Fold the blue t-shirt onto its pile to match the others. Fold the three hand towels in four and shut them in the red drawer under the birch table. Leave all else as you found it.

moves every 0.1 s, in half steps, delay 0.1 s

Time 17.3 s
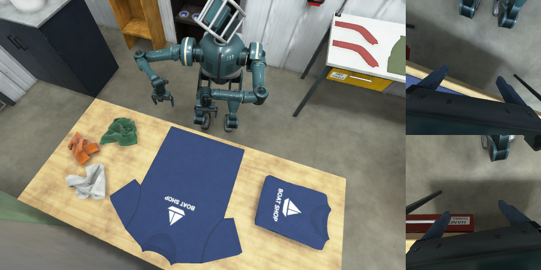C562 R424781458499600501599501486110e388736523 L498769426500600500599500487110e572724429

hold
E509499
E531496
E562492
E596488
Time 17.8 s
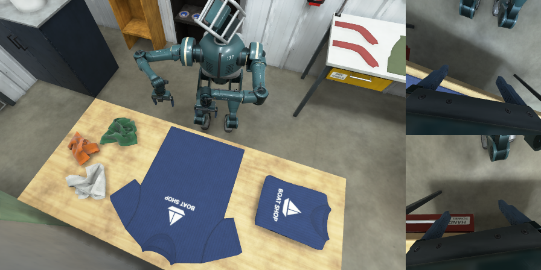C562 R424781458499600500599501486110e388736523 L498769426500600500599500487110e572724429

E623484
E641482
E646481
E638482
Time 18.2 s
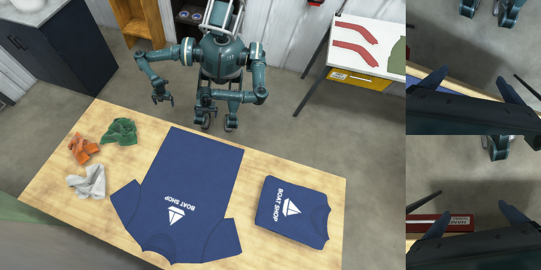C562 R424781458499600500599501486110e388736523 L498769426500600500599500487110e572724429

E619485
E589489
E553494
hold
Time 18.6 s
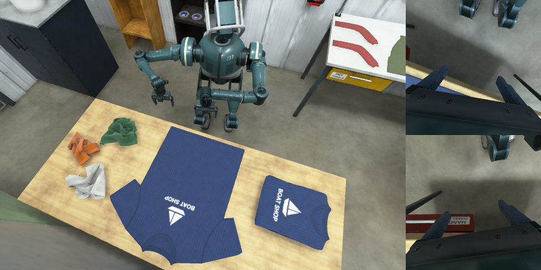C562 R424781458499600500599501486110e388736523 L498769426500600500599500487110e572724429

hold
hold
hold
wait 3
R500494500 L500494500
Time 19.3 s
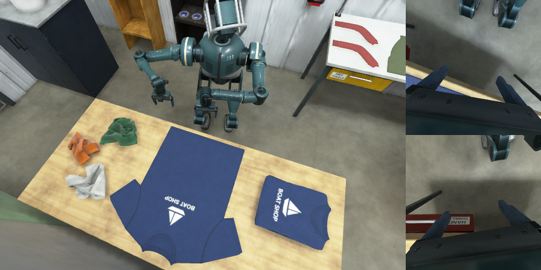C562 R424781458499600501599501486110e388736523 L498769426500600500599500487110e572724429

R500486500e500486500 L500486500e500486500
R500474500e500472500 L500474500e500472500
R500466500e500462500 L500466500e500464500
R500458500e500460500 L500458500e500460500
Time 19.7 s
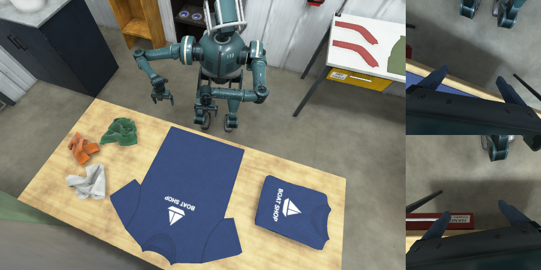C562 R424777458499600501599501486110e388733523 L498765426500600500599500487110e572721429

R500448500e500458498 L500448500e500454500
R500450500e500458498 L500450500e500454500
R500454500e500458498 L500454500e500456500
R500458500e500458500 L500458500e500458500
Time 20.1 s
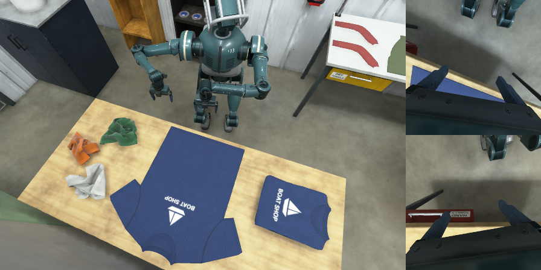C562 R424766458500600500599501486110e388725523 L498755426500600500599500487110e572712429

R500462500e500460500 L500460500e500460500
R500462500e500460500 L500460500e500460500
R500460500e500460500 L500462500e500460500
R500458500e500458500 L500458500e500458500
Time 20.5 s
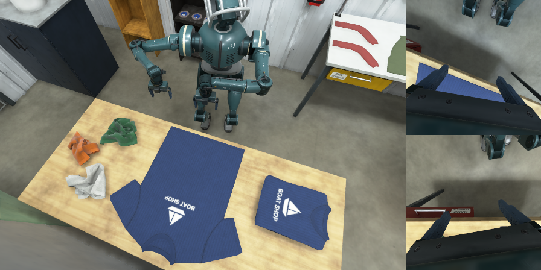C562 R424758458499600500599501486110e388716523 L498746426500600500599500487110e572703429

R500458500e500458500 L500460500e500458500
R500458500e500458500 L500458500e500458500
R500460500e500458500 L500460500e500460500
R500460500e500458500 L500460500e500460500
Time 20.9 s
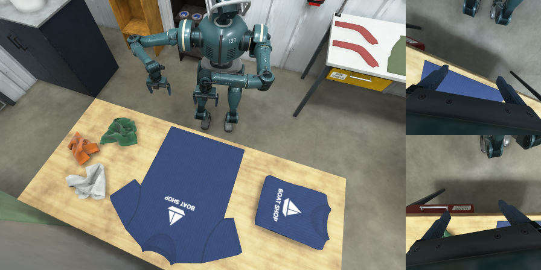C562 R424749458500600501599501486110e388707523 L498737426500600500599500487110e572694429

R500460500e500460500 L500460500e500460500
R500460500e500460500 L500460500e500460500
R500464500e500462500 L500462500e500462500
R500462500e500462500 L500462500e500462500
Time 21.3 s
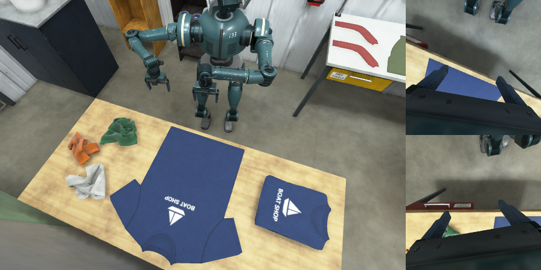C562 R424740458500600500599501486110e388699523 L498729426500600500599500487110e572686429

R500462500e500462500 L500462500e500462500
R500464500e500462500 L500464500e500462500
R500464500e500464500 L500464500e500464500
R500464500e500466500 L500464500e500466500
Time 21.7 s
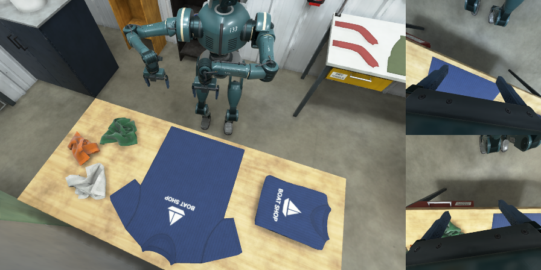C562 R424732458500600501599501486110e388690523 L498721426500600500599500487110e572678429

R500464500e500466500 L500466500e500466500
R500466500e500464500 L500466500e500464500
R500466500e500466500 L500466500e500466500
R500468500e500466500 L500468500e500468500
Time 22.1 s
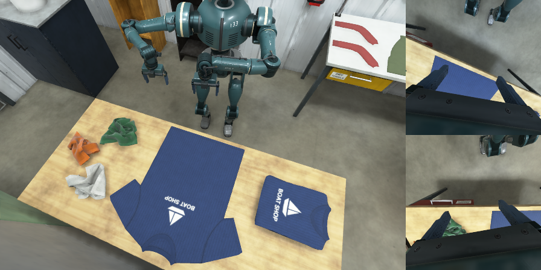C562 R424725458500600501599501486110e388683523 L498713426500600500599500487110e572670429

R500476500e500468502 L500476500e500470498
R500486500e502474502 L500486500e502480500
hold
hold
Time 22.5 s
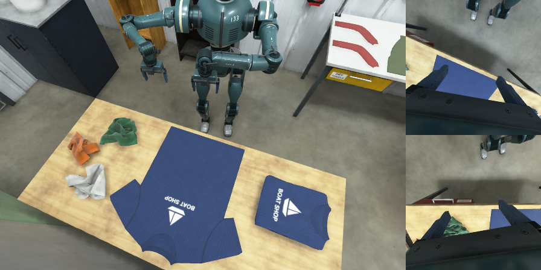C562 R424720459499600501599501486110e388677523 L498709426500600500599500487110e572664429

hold
hold
hold
E495501
E476507
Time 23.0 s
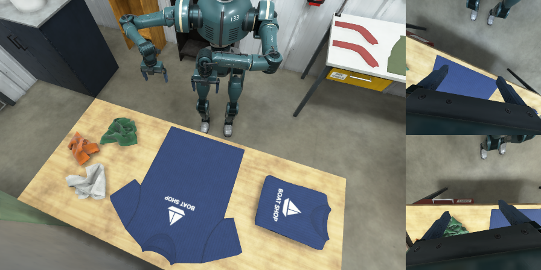C562 R424721458499600501599501486110e388676523 L498709426500600500599500487110e572664429

E445518
E410529
E382539
E367543
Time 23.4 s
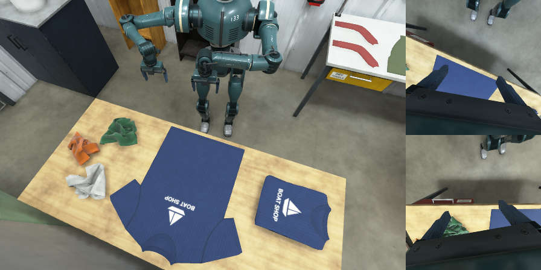C562 R424721458499600501599501486110e388676523 L498709426500600500599500487110e572664429

E368543
E383538
E413529
hold
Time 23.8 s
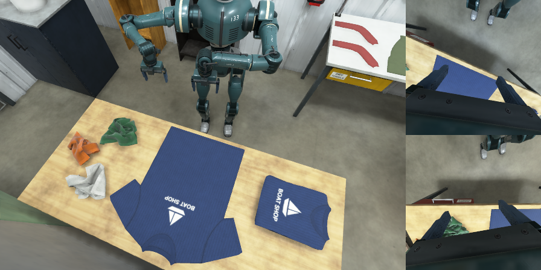C562 R424721458499600501599501486110e388676523 L498709426500600500599500487110e572664429

hold
hold
hold
hold
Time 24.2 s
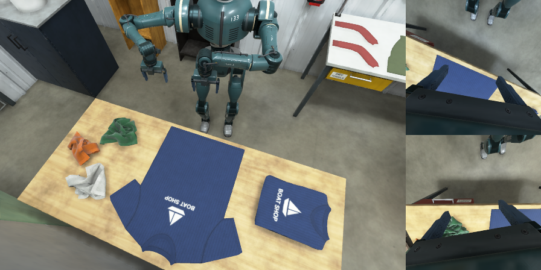C562 R424721458499600501599501486110e388676523 L498709426500600500599500487110e572664429

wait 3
B501497504
B503492510
B504486516
B506481521
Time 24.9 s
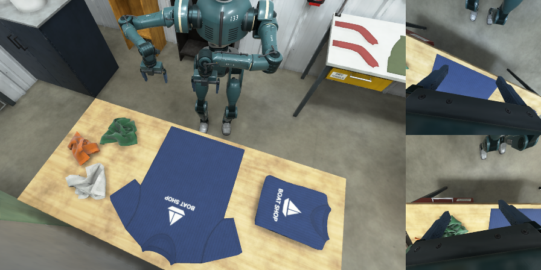C562 R424720456499600500599501488110e387676521 L498709425500600500599500489110e571664430

B507477526
B509473531
B510469536
B511466539
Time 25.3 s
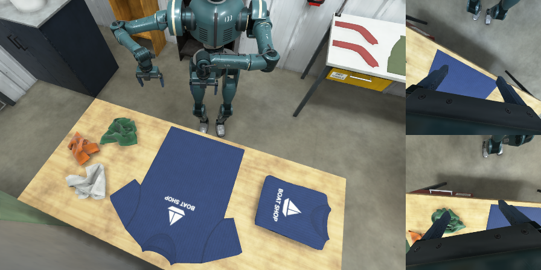C562 R419720446499600500600501496110e378676509 L495709421500600500600500497110e569664432

B511465541
B512464542
B513463544
B513463544
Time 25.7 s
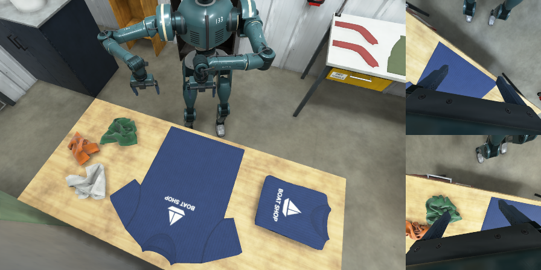C562 R414720431499600500600501508110e366676489 L493709416500600500600500509110e565664435

B512463543
B511465540
B511467537
B510471534
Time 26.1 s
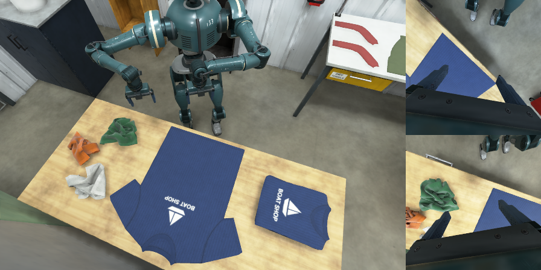C562 R411721415499600500598501521110e356676466 L491709409500600500598500521110e560664437

B508474530
B507479525
B505483520
B504488515
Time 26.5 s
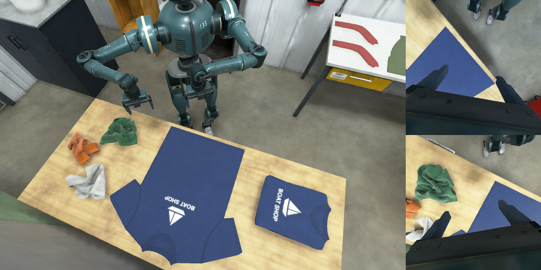C562 R410721404499600500596501529110e351676449 L490709405500600500596500529110e556664439

B502493508
hold
B500499501
hold
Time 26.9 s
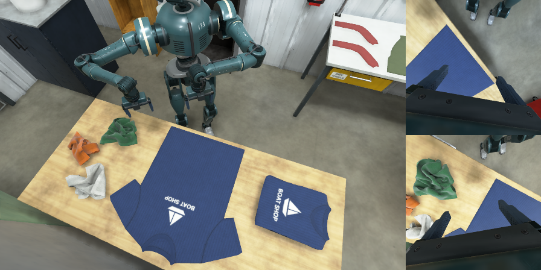C562 R410721401499600500595501531110e349676443 L490709404500600500595500531110e555664439

B501498503
B501496504
B501495505
B501494506
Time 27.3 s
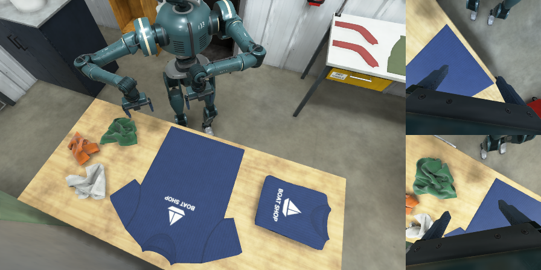C562 R410721400499600500595501532110e349676442 L490709403500600500595500532110e555664439

B502494507
B502493508
B503493508
B503492509
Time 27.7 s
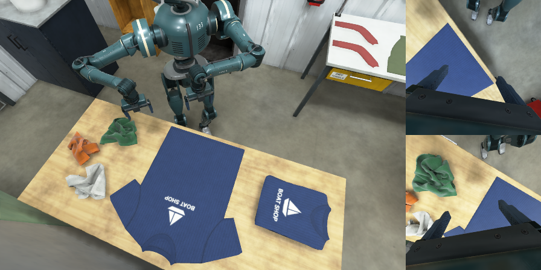C562 R410721397499600500594501534110e348676438 L490709402500600500594500534110e554664440

B503492510
B502491511
B502490511
B503490511
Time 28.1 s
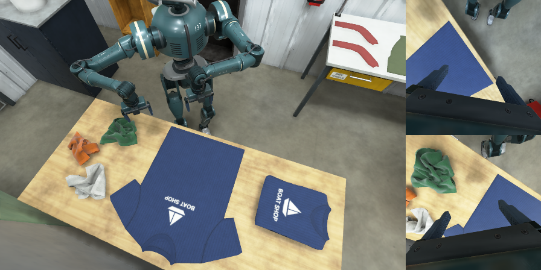C562 R410721393499600500593501536110e347676432 L490709401500600500593500537110e553664440

B504490512
B503490512
B503489512
B503489512
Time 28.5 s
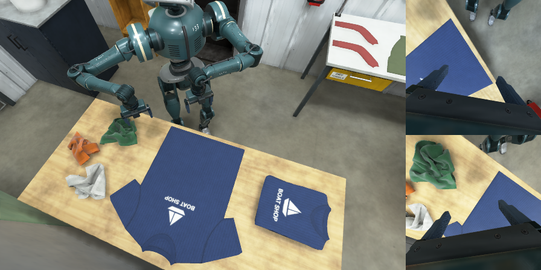C562 R411721388499600500592501540110e346676426 L490709399500600500592500540110e552664440

B503489512
B503490512
B503490512
B503490512
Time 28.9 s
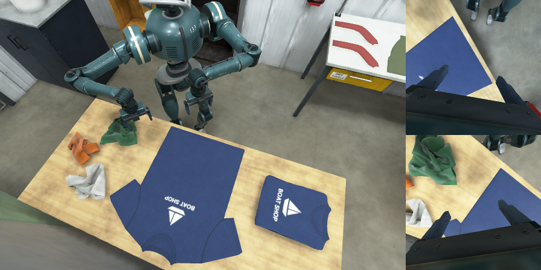C562 R411721384499600500590501543110e345676419 L490709397500600500590500543110e550664440

B503490511
B503491511
B503491510
B503492510
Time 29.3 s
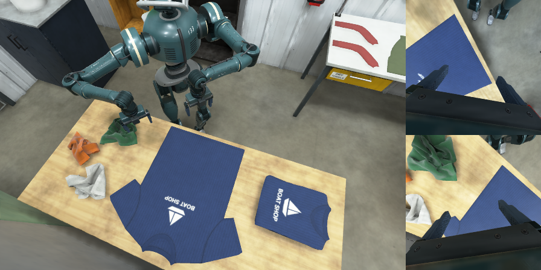C562 R411721379499600500589501546110e345676412 L490709395500600500589500546110e549664441

B502493509
B502493508
B502494507
B502495506
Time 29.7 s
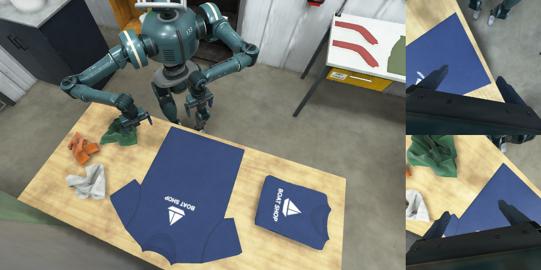C562 R412721376499600500588501548110e345676407 L490709394500600500587500549110e548664441

B501495505
B501496504
B501497503
hold
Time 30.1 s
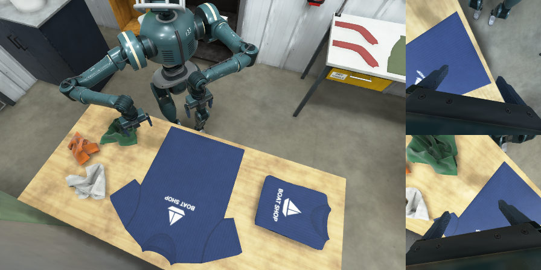C562 R412721374499600500587501549110e344676404 L490709393500600500587500550110e547664441

hold
hold
hold
hold
hold
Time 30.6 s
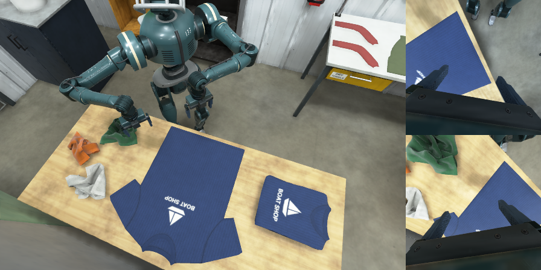C562 R412721374499600500587501549110e344676403 L490709393500600500587500550110e547664441

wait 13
R500504500 L500504500
R500512500e500512500 L500512500e500512500
R500524500e500526500 L500524500e500526500
R500536500e500538500 L500536500e500536500
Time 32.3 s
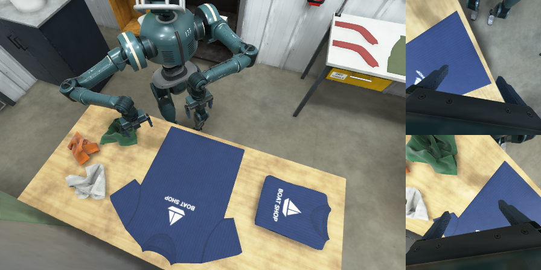C562 R412722374499600500587501549110e344677403 L490711393500600500587500550110e547665441

R500546500e500540500 L500544500e500542500
R500554500e498544502 L500554500e500550500
R500546500e500540500 L500548500e500544500
R500544500e500542500 L500544500e500542500
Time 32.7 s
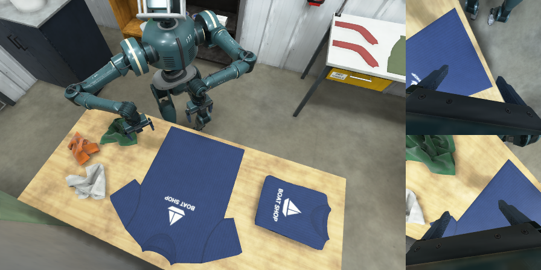C562 R412733374499600500587501549110e344685403 L490721393500600500587500550110e547674441

R500542500e500542500 L500542500e500542500
R500540500e500542500 L500540500e500542500
R500540500e500540500 L500540500e500540500
R500538500e500540500 L500538500e500538500
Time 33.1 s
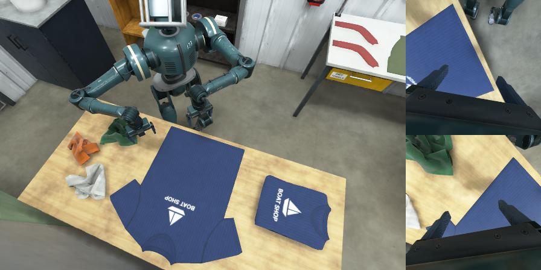C562 R412741374499600500587501549110e344694403 L490730393500600500587500550110e547683441

R500542500e500540500 L500540500e500540500
R500540500e500540500 L500538500e500540500
R500542500e500542500 L500542500e500542500
R500540500e500540500 L500542500e500540500
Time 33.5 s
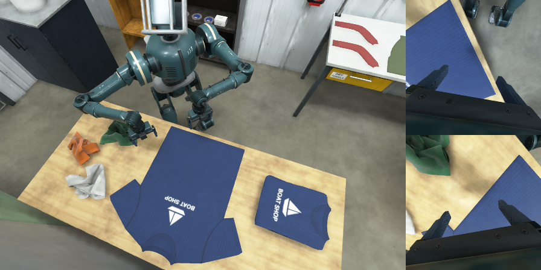C562 R412750374499600500587501549110e344703403 L490738393500600500587500550110e547692441

R500538500e500540500 L500538500e500538500
R500536500e500538500 L500536500e500538500
R500538500e500538500 L500538500e500538500
R500538500e500538500 L500538500e500538500
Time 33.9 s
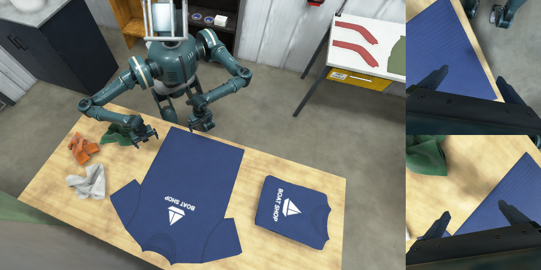C562 R412758374499600500587501549110e344711403 L490747393500600500587500550110e547700441

R500536500e500538500 L500538500e500538500
R500536500e500538500 L500536500e500538500
R500532500e500538500 L500532500e500534500
R500522500e500534498 L500522500e500528500
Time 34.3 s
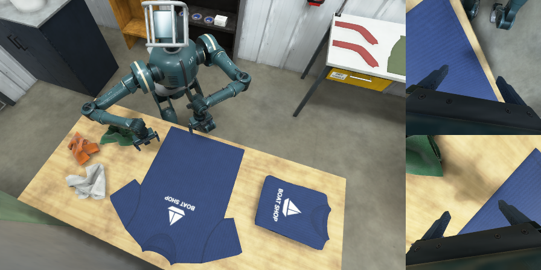C562 R412766374499600500587501549110e344719403 L490755393500600500587500550110e547708441

Re500516498
hold
hold
hold
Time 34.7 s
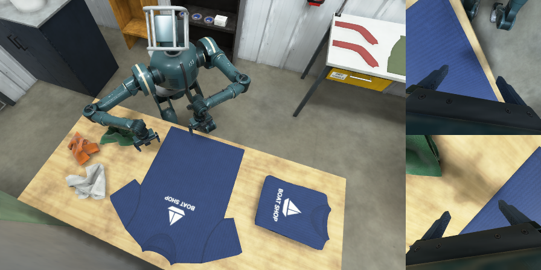C562 R412768374499600500587501549110e344724403 L490756393500600500587500550110e547711441

R500504500
R500502500 L500502500
R502498490498504500500 L496504500500504500500
R503496478496508500493 L492508502500508500493
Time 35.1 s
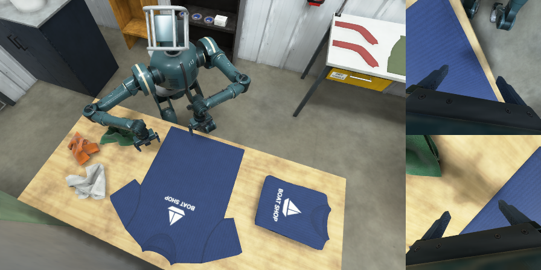C562 R412768374499600500587501549110e344723403 L490756393500600500587500550110e547712441

R504494464494514500500 L484512505500514500500
R504490452492520498493 L478516507500520500493
R505486440490524498500 L472518507500524500500
R507484432488526499494 L470520507500526500494
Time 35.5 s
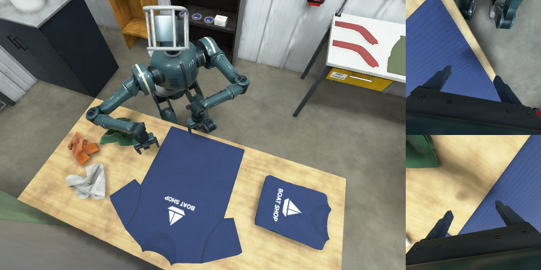C562 R413766365500600495592502539097e347728401 L487759394500600500592500539097e545713440

R509484426488528501500e531522473 L470522509500528500500
R507486426488528501494e531504471 L468522509500530500494
R507484428486528499500 L468522509500530500500
R507484428486528499494e531506475 L468522509500528500494
